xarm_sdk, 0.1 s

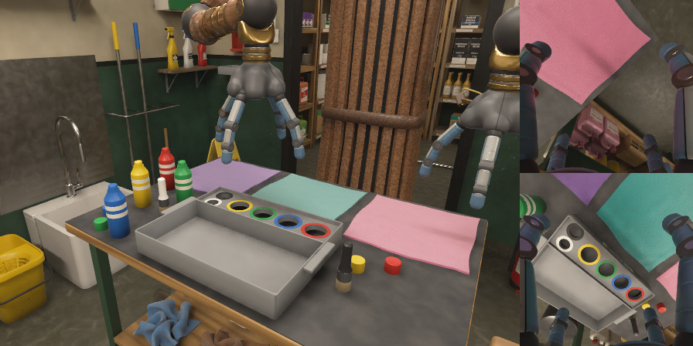R 585 -47 190, 0 0 -100, 0 100 0, 195, tips 0 -110 179, 109 0 179, 0 109 179, -109 0 179. L 431 401 149, 0 0 -100, -100 1 0, 195, tips 0 106 181, 108 0 179, 0 -108 179, -108 0 179. Base. Camera 1231 398 428, -77 -52 -37, -56 83 0
right.set_servo_cartesian([584.9, -46.9, 189.6, -180.0, -0.1, 180.0])
right.set_gripper_position(850)
right.move_thumb(0.0, -109.6, 178.9)
right.move_index(109.4, 0.0, 179.0)
right.move_middle(0.0, 109.4, 179.0)
right.move_ring(-109.4, 0.0, 179.0)
left.set_servo_cartesian([431.0, 400.5, 149.0, -180.0, 0.0, -90.7])
left.set_gripper_position(848)
left.move_thumb(0.0, 106.2, 180.9)
left.move_index(108.2, 0.0, 179.4)
left.move_middle(0.0, -108.3, 179.4)
left.move_ring(-108.3, 0.0, 179.4)
base.move(0.0, 0.0, 0.0)

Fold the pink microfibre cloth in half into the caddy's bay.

right.set_servo_cartesian([584.9, -47.0, 189.7, -179.9, -0.1, 180.0])
left.set_servo_cartesian([431.0, 400.5, 148.9, -180.0, 0.0, -90.7])
left.set_gripper_position(299)
left.move_thumb(0.0, 13.9, 183.1)
left.move_index(49.3, -4.1, 190.3)
left.move_middle(-1.0, -49.4, 190.3)
left.move_ring(-49.4, -2.6, 190.3)
